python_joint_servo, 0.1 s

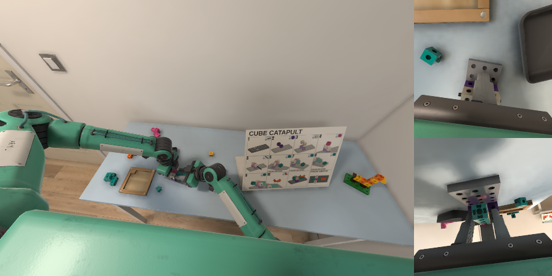R joints 7 0 -41 100 37 -60 141, 444 174 821, 19 80 -57, -97 23 0, 32. L joints 77 47 -115 114 65 -64 -27, 454 222 802, 0 1 -100, 98 -21 0, 0. Torso joints 700. Base. Head 6 50. Camera 131 10 1486, 64 7 -77, 11 -99 0
right.servo_j([0.117, -0.005, -0.718, 1.742, 0.643, -1.042, 2.455])
right.gripper.move(0.032)
left.servo_j([1.342, 0.816, -2.009, 1.985, 1.134, -1.110, -0.470])
left.gripper.move(0.000)
torso.move(0.700)
base.move(0.000, 0.000, 0.000)
head.move(0.110, 0.873)

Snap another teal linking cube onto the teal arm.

right.servo_j([0.118, -0.005, -0.718, 1.743, 0.643, -1.045, 2.456])
right.gripper.move(0.000)
left.servo_j([1.341, 0.815, -2.010, 1.984, 1.131, -1.110, -0.469])
